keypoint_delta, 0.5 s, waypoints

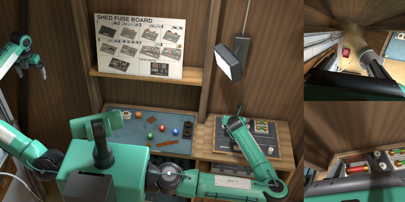R 401 1294 1213, 14 57 81, 99 0 -17, 74. L -606 1045 1276, 0 100 0, 99 0 -15, 110. Base. Camera 1387, -1 69 72, 100 2 0

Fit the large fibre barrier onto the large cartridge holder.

R501505499509500498489501502 L500500500500500500500500500 B500500500
